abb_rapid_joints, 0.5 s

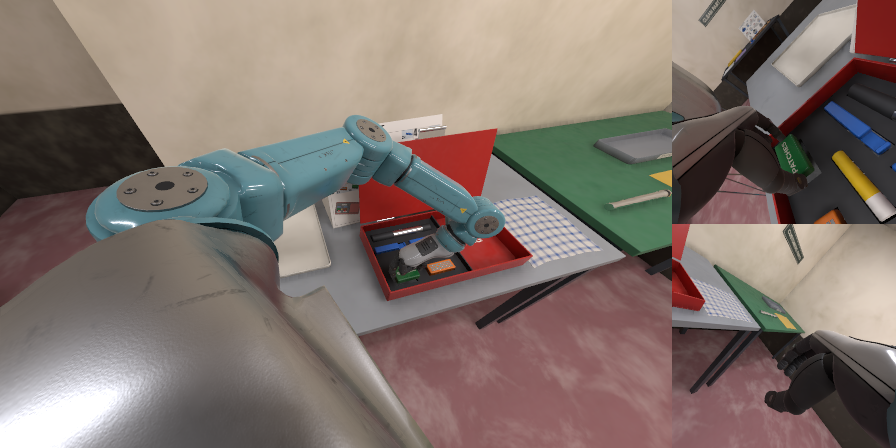R joints 58 62 -66 121 -159 56 -115, 540 -251 174, 34 3 -94, 94 9 34, 37, tips 15 21 124, 21 73 125, 4 73 125. L joints 85 26 -107 75 -75 98 31, 421 211 54, 0 0 -100, 95 -30 0, 38, tips 15 -11 125, 16 -84 126, 6 -45 63. Torso joints 327. Base. Head 57 49. Camera 104 65 580, 36 55 -75, 84 -54 0
T_ROB_R: MoveAbsJ [58.2,62.2,-66.1,120.7,-159.5,56.5,-114.7], vmax, fine, tool0;
T_ROB_R: g_MoveTo 36.9;
T_ROB_R: Set_thumb [15.3,20.8,123.9];
T_ROB_R: Set_index [21.0,72.9,125.1];
T_ROB_R: Set_middle [4.2,72.5,125.1];
T_ROB_L: MoveAbsJ [85.3,25.8,-107.3,75.1,-74.7,97.5,31.0], vmax, fine, tool0;
T_ROB_L: g_MoveTo 38.4;
T_ROB_L: Set_thumb [15.5,-11.0,124.5];
T_ROB_L: Set_index [15.7,-83.8,125.5];
T_ROB_L: Set_middle [6.4,-44.9,62.8];
Set_torso [327.2];
Set_base [0.0,0.0,0.0];
Set_head [57.0,48.9];

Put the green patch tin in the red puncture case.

T_ROB_R: g_MoveTo 37.2;
T_ROB_R: Set_thumb [15.4,20.6,123.9];
T_ROB_R: Set_index [21.0,73.1,125.1];
T_ROB_R: Set_middle [4.2,72.7,125.1];
T_ROB_L: MoveAbsJ [83.8,25.0,-107.7,73.3,-75.5,96.5,30.1], vmax, fine, tool0;
T_ROB_L: g_MoveTo 23.3;
T_ROB_L: Set_thumb [16.4,-32.7,121.4];
T_ROB_L: Set_index [17.2,-62.2,122.5];
Set_base [0.1,-0.3,0.0];
Set_head [56.9,48.9];
